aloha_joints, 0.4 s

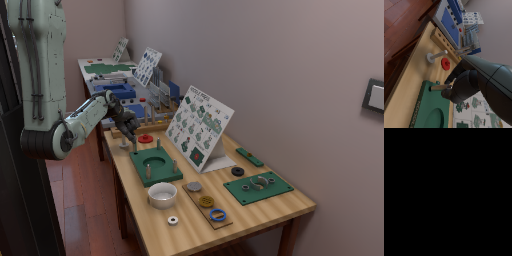R joints -81 -18 114 -17 -55 -14, 199 370 862, 42 0 -91, 0 100 0, 5, tips 19 38 148, 22 70 150, 8 54 76, -14 52 67. Torso joints 765. Base. Camera 391 -726 1397, 6 91 -40, 100 -5 3
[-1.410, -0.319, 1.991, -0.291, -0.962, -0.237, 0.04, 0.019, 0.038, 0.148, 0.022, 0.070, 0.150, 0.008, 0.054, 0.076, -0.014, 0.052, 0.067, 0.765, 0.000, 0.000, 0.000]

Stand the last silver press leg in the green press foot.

[-1.411, -0.319, 1.978, -0.297, -0.954, -0.231, 0.00, 0.022, 0.049, 0.145, 0.023, 0.059, 0.147, 0.008, 0.054, 0.076, -0.014, 0.052, 0.067, 0.765, 0.000, 0.000, 0.000]
